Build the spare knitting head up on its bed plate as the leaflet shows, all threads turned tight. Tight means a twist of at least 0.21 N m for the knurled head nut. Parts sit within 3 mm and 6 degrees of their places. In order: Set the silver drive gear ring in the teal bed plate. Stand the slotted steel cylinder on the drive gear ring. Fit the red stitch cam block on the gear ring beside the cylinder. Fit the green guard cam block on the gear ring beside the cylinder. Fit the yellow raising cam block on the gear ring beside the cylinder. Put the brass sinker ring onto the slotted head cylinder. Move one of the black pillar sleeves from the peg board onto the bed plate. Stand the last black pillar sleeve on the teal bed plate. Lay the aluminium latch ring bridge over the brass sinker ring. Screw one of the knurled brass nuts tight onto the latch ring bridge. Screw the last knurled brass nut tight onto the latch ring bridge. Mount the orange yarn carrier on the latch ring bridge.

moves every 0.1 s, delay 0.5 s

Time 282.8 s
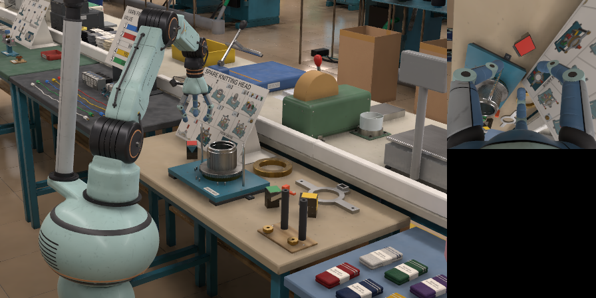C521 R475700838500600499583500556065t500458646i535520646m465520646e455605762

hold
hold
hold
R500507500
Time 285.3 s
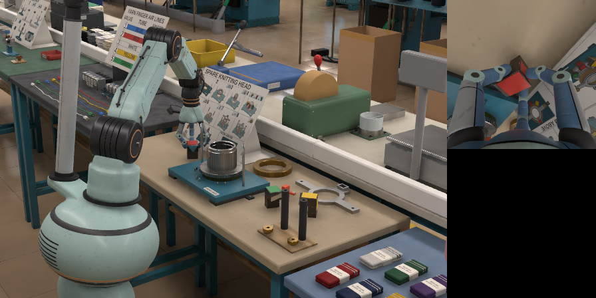C521 R473725843500600500583500556031t500472646i513508641m479518645e456617771

Ri488494493
R500498500m521477486
hold
hold
R498490498500498500500t500521491m520476485
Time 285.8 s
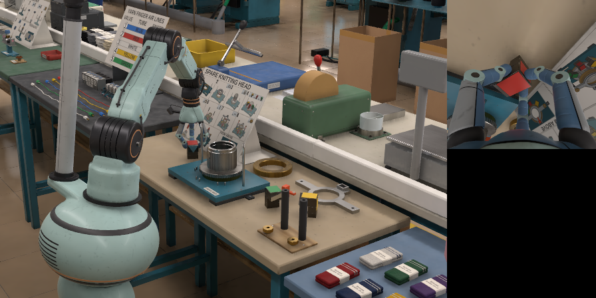C521 R473725843500600500583500556030t500472646i512507641m478517645e456617771

R496482495500496500500
R489476485500488500500
R481472473500479500500
R476469462500471500500
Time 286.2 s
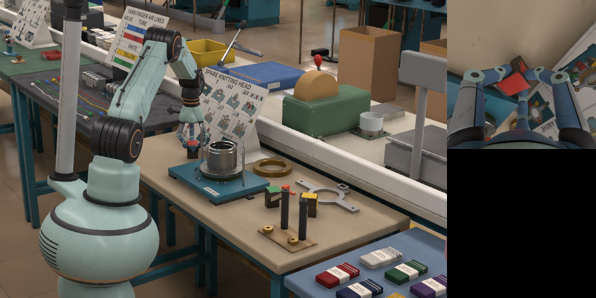C521 R473725843500600500583500556030t500472646i512507641m478517645e456617771

R475470454499465500500t500522490i490495494m521476484
R479471449499461500500
R485472446499458500500
R493474445499455500500
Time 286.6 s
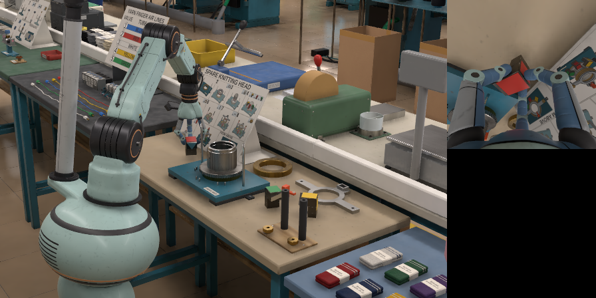C521 R469718839500600501575500566030t500472646i511507640m477516646e453607764

R500475445499454500500i491496495m521475484
R510477446499455499500
R518479447499455499500
R527483449498456499500
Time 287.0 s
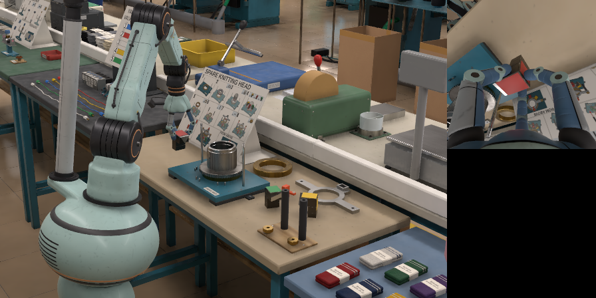C521 R460706819500600502530499595030t500472646i511507640m477515646e448590746

R533490451498457499500
R534505459499463499500
R531520468499471499500i492496495m521475484
R522530480499481499500
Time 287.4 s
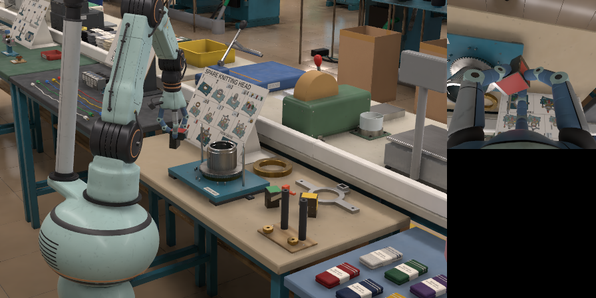C521 R462697795500600502462498593030t500472646i511507640m476515646e446579724

R513534490499490499500
R506528496499496499500i493496496m520475484
R502518498
R500507499
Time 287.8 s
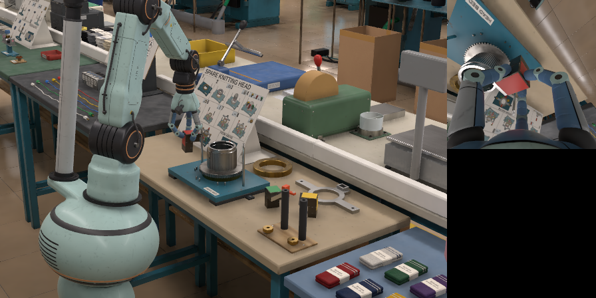C521 R475696775499600502417498556030t500472646i510507640m476515646e446577716

hold
hold
Ri494496497m521475484
hold
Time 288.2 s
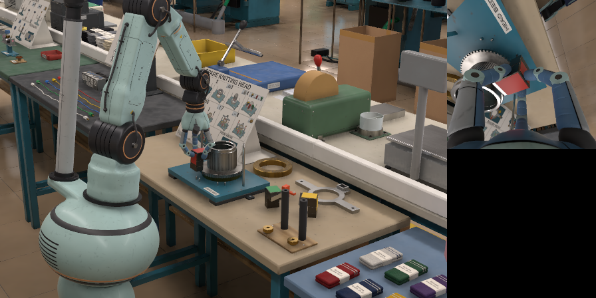C521 R480710771499600500410499543030t500472646i510507640m476515646e452581723

hold
hold
hold
R501499500
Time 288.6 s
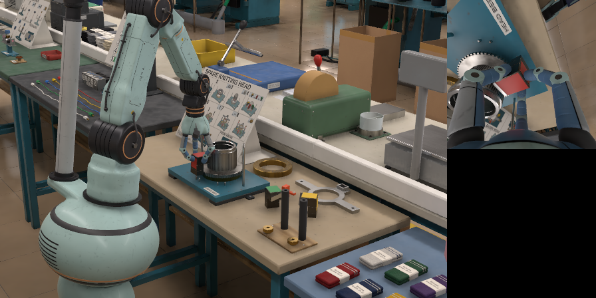C521 R480711771499600500410499544030t500472646i510507640m476515646e452581724

Ri495497496m521474483
hold
hold
R499503499502499497500t499521491i496497498m520474484
R499507499503499495500
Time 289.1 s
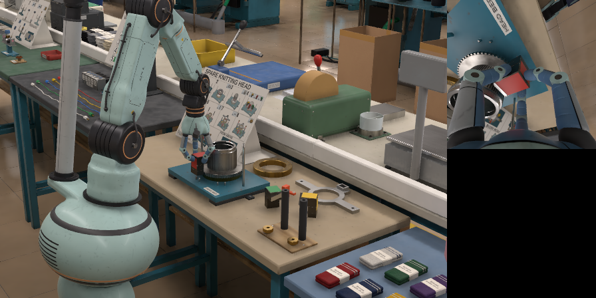C521 R480711771500600500410500544030t500472646i510507641m476515646e452581724

R498507499
R499505499501500499500t499522490m521474483
R500504499501500499500
R500503500
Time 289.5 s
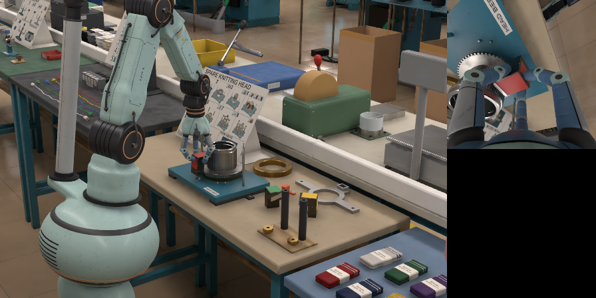C521 R480713771502600502410501543030t500471646i511507640m476514646e452581724

hold
R500499500
hold
hold
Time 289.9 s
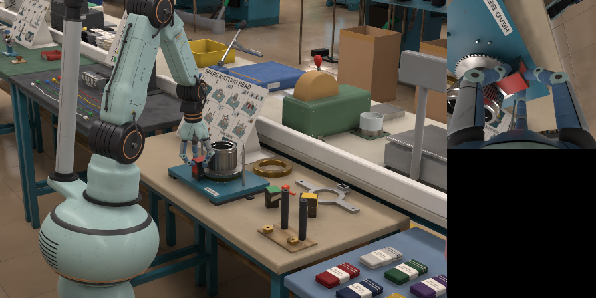C521 R480716771504600503410502543030t500471646i511507641m476514646e453582726

R500501500
R500504500
R500503500t499522491i497497498
hold
hold
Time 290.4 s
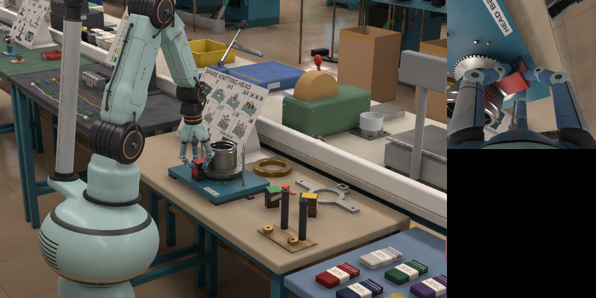C521 R480717771504600503410502543030t500471646i511507641m476514646e453582726

R500503500t500511496i499498499m513489494
Rt500500499i499500500m501500500
Rt500498500i502501500m498501500
Rt500496500i504502500m496501500
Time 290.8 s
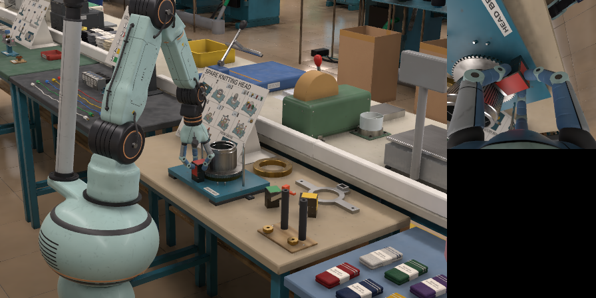C521 R480718771504600503410503543030t500471646i511507640m476514646e454582727

Rt500492500i514508503m493503500
Rt500492501i516509505m492503501
Rt500497501i514508505m496502501
Ri509505503
hold
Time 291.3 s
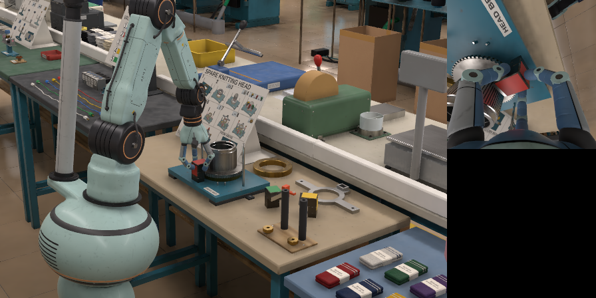C521 R480718771504600503410503543037t500468646i514508640m473517646e454583727

Ri503501501
hold
hold
R500489499
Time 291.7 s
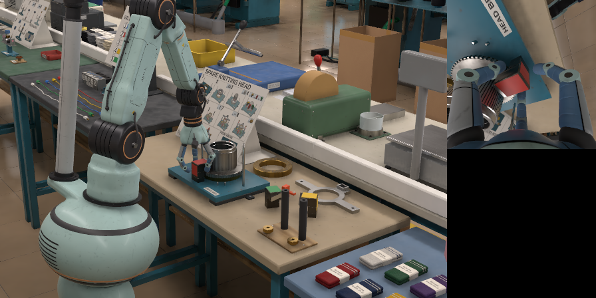C521 R480719771504600503410503543056t500463647i529517646m468519647e454583728

R501478497t500496500i504503500m497502500
R504473487500499500500
R509474475499498501500
R517478462499497501500
R524482455499496501500i501500500m499500500
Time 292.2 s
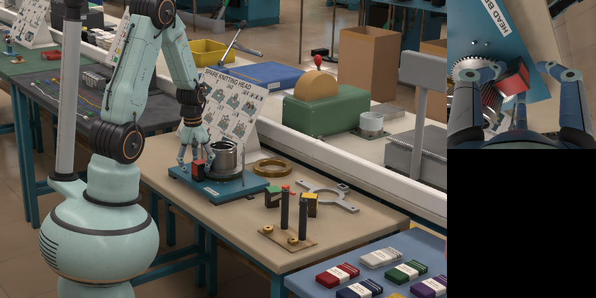C521 R480717771504600503410503543058t500463647i531518647m468519647e453582726

R531483454499496501500
R536484457498496500500
R543486463498495500500
R548490470498495501500
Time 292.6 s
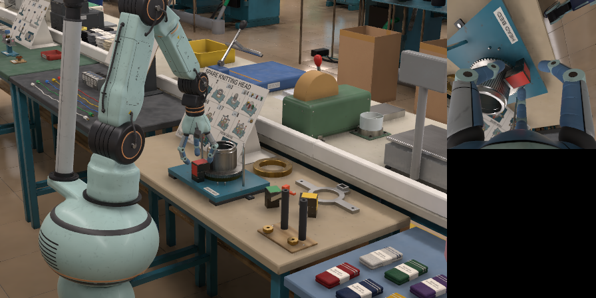C521 R484706761504600503409502540065t500459647i535521647m465521647e447577714

R554496479498495501500
R557502488498496500500
R557510496498496500500
R554519503498496500500
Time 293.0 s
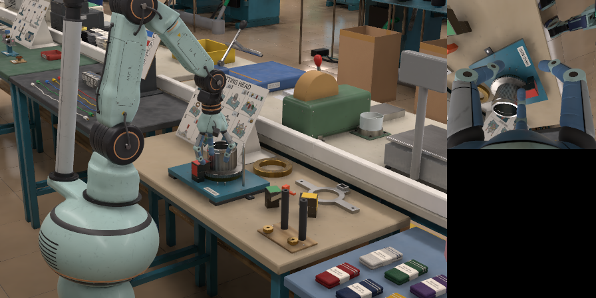C521 R499699742502600503406501534066t500459647i535520647m465520647e444576708

R548529507499496499500
R539535508499497499500
R524532506
R511524504
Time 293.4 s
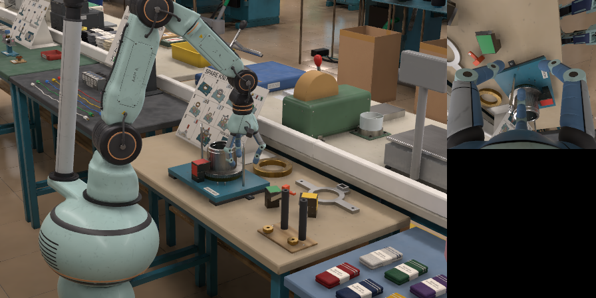C521 R523699736500600502404499528066t500459647i535520647m465520647e460580713

R503513502
hold
R500501500
hold
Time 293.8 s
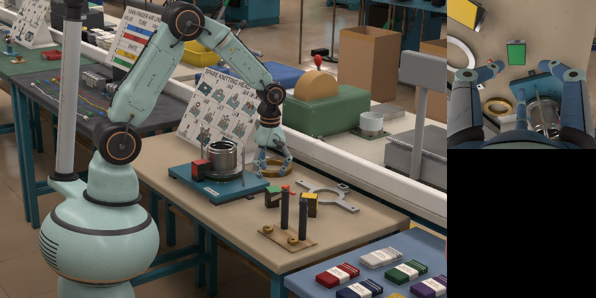C521 R539712739499600500403499524066t500459647i535520647m465520647e478591719

hold
R499510500
R499520500t500501500i499500500m501499500
R499523500t500505499i494497499m506497499
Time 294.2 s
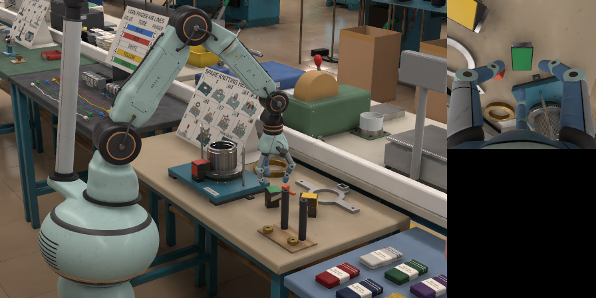C521 R540715740500600500403500524066t500459647i535520647m465520647e480592719

R500520500t500501500i499500500m501500500
R500512500i500499500m501500500
Rt500499500i501501500m499501500
Rm499500500
Rt500506500i495497500m505497500
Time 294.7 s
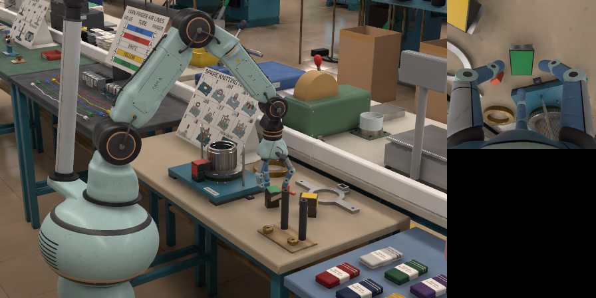C521 R540722740500600500403500524063t500461647i534520646m466519647e484595721

Rt500512500i490494500m510494500
Rt500512500i490494500m510494500
Rt500511500i490494500m510494500
Rt500504498i495497498m504498498
Rt500512494i484490492m513492493
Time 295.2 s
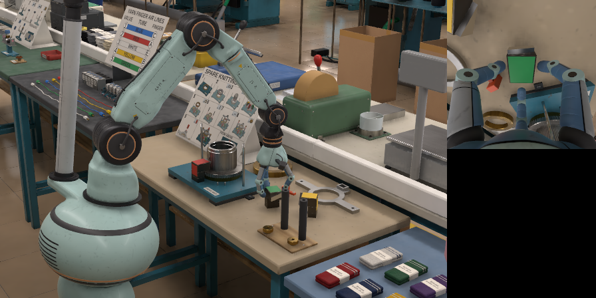C521 R540725740500600500403500524061t500461646i533520646m467519646e485597721

Rt500521490i474484485m521488487
Rt500523489i474482484m520488487
Rt500524489i475478484m515492491
Ri476477485m513493493
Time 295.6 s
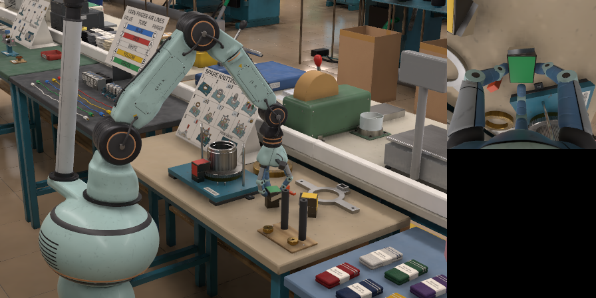C521 R540725739500600500403500524041t500471648i526516648m478513647e485597721

Rt500524490
Ri477476485
hold
R500498500
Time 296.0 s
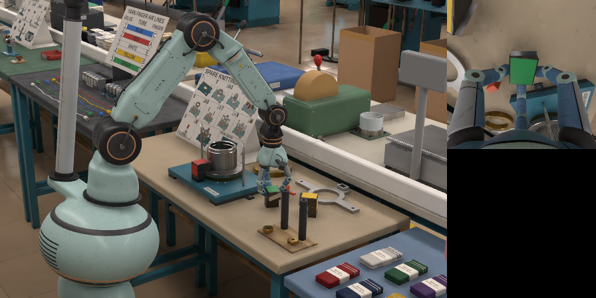C521 R540725739500600500403500524029t500473646i521518645m489506640e485597721

R498492499500503501500i478475484m514493492
R494485497500507500500
R486483491500520500500t500524489i477474483m512493492
R477483487500533500500
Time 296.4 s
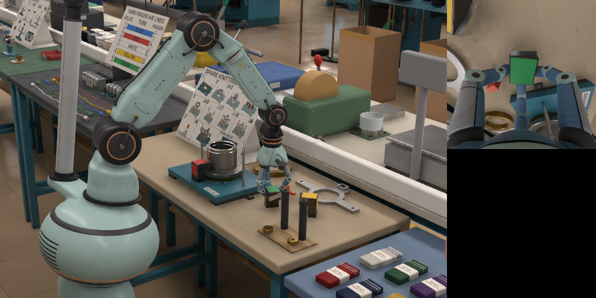C521 R540725740500600500403500524029t500473646i521518646m489506641e485597721

R472485486500540500500
R471488488500544501500
R473490491500545501500i477474483m511494494
R475490494500545501500
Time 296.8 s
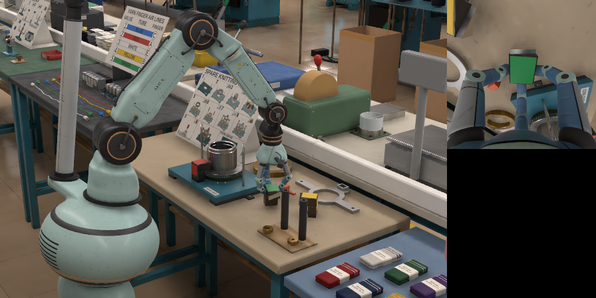C521 R538722739500600500405500533029t500472646i523516646m490506640e481593720

R476491497500544501500
R477492500499545501500
R479492503499545501500
R480492506500545501500i477473483m510495494
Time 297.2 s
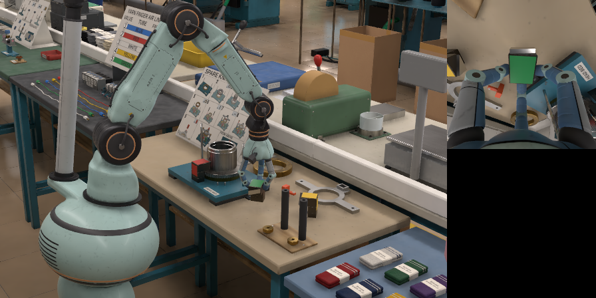C521 R526717733500600501442499582029t500472646i523516646m490506640e472586716

R482493508500544501500
R484493511500545501500
R485493515500546501500
R486493517500545501500
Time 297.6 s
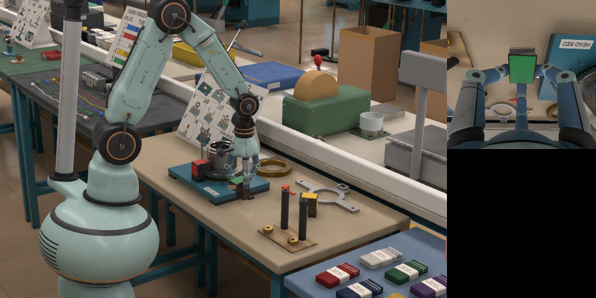C521 R516714732500600500507500600029t500472646i523516646m491506641e464582714

R488493520501545501500
R490493523501545500500
R491493526500545500500i476473482m508495495
R493494528501544501500
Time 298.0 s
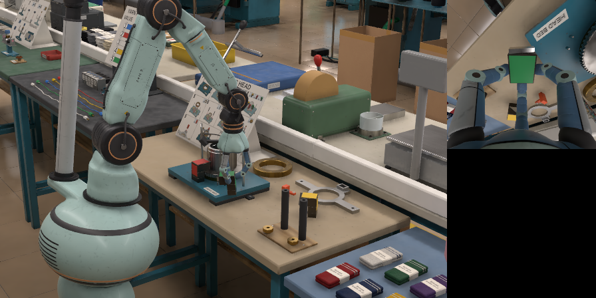C521 R508711736500600500568500573029t500472646i524515647m491506641e458580714

R495497529501541501500
R496499527501536501500
R497502520501526500500
R498505512501516500500
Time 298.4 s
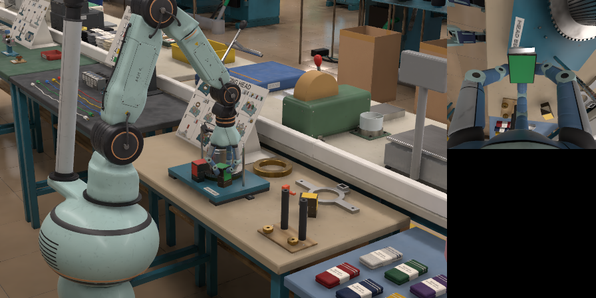C521 R503709747501600500600499506029t500472646i524515647m491506641e456580716

R500503505501507500500i476472481m507495496
R500500502
hold
hold
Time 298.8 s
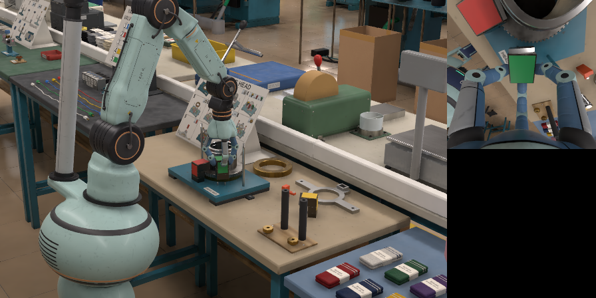C521 R501709757500600500591500458029t500472646i524515647m491506641e457581720

hold
R499503499504500500500
R498507499507500500500i477472481m506496496
R499507499506500500500
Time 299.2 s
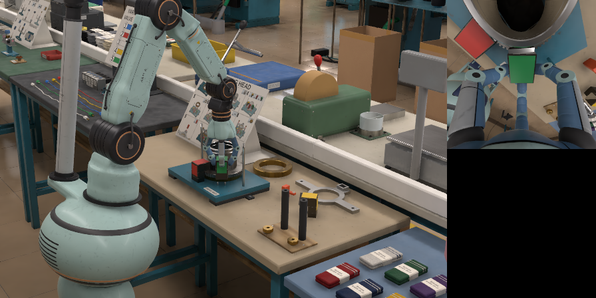C521 R501711760500600500586500449029t500472646i525515647m491506641e459582722

R499505499
R500504500
R500504500
hold
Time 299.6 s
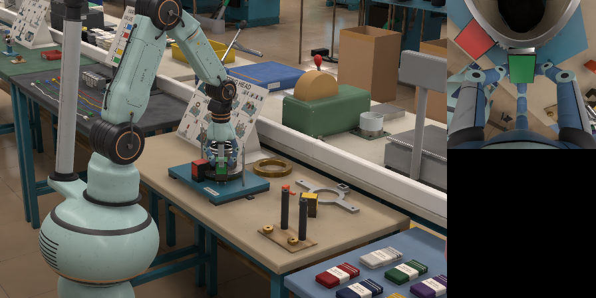C521 R500713760500600505586503449029t500472646i525515647m491506641e459582721

Rm505496497
hold
hold
R499501500
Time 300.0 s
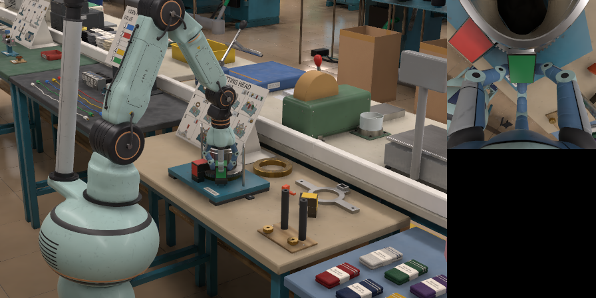C521 R500716760500600507586504449029t500472646i525515647m491506641e461583722

R499504500
R500503500
hold
Rt501524489i476472481m504496497
hold
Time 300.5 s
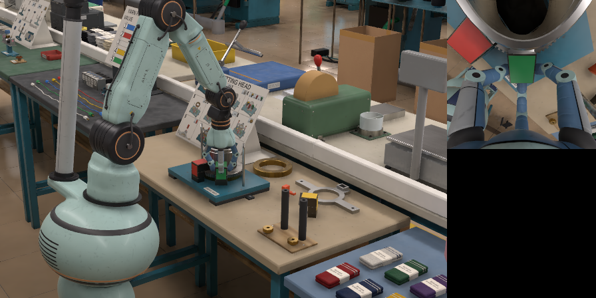C521 R500717760500600507586504449029t500472646i525515647m491506641e461583723

R500502500t501519492i478481486m503497498
Rt500507498i493492497m501499500
Rt500499500i501500500m499501500
Rt500497500i503501500m497502500
Rt500495500i504502500m496503501
Rt500490500i508504500m483509504
Rt500492500i507503500m483509505
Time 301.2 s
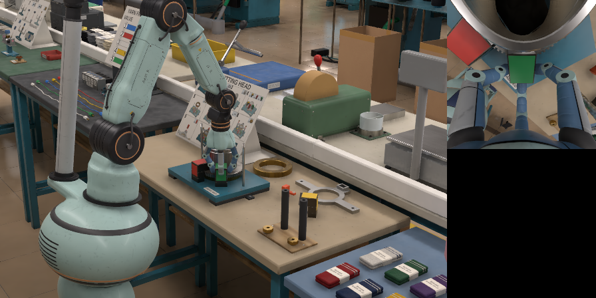C521 R500718760500600507586504450030t500471647i525516647m490506641e462584723

Rt500497500i503501500m485508504
Rt500501500m491504502
Ri499499500m495502501
hold
hold
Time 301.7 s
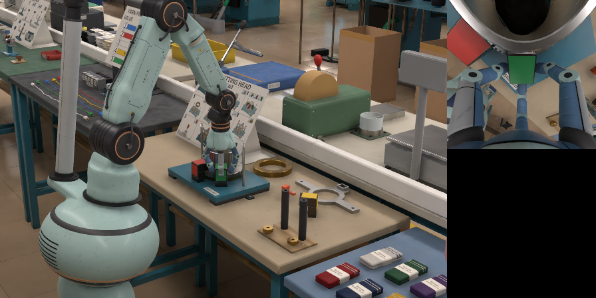C521 R500718760500600507586504449048t500463647i531519647m481512643e462584723

R500489500
R500477500t500496500i503502500m496503500
R500464498
R503454497500501500500t500497500
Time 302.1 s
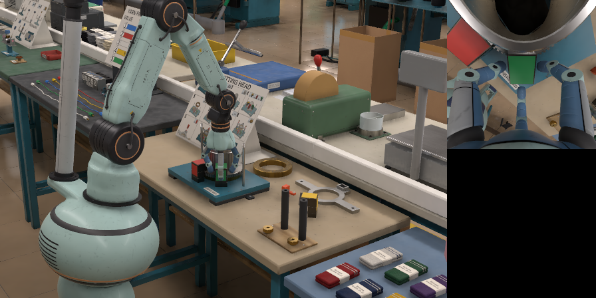C521 R500718760500600507586504449058t500463647i533519647m469518646e462584723

R509449495499503500500
R515449492499504500500
R524458487499507501500
R534468482499510501500
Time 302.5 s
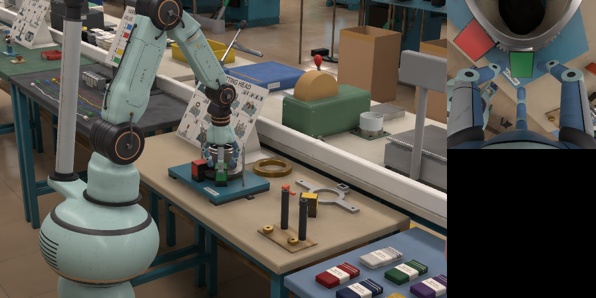C521 R500706759500600508586504449064t500459647i535520647m466520646e456580718

R543485478498512501500
R547500476498514501500
R549511476498515501500
R549517475498514501500
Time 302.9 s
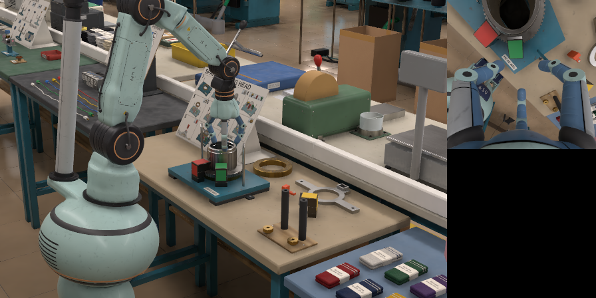C521 R509686755500600507581504442066t500459647i535520647m465521646e447576710

R548521475498513500500
R547523476498513500500
R545525477498514500500
R545527477498514499500
